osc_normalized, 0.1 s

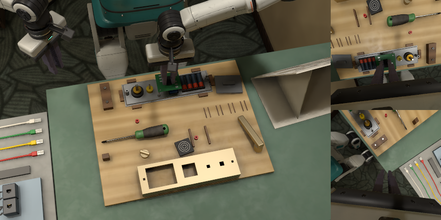R 298 -294 958, 0 0 -100, 71 -70 0, 14. L 353 26 873, 0 0 -100, -3 -100 0, 15. Base. Camera 957 -140 1904, -43 12 -89, 21 98 3

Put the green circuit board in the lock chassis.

[0.000, 0.000, 0.000, 0.000, 0.000, 0.000, 0.78, 0.000, -0.003, -0.017, 0.000, 0.000, 0.000, 0.88, 0.000, 0.000, 0.000]
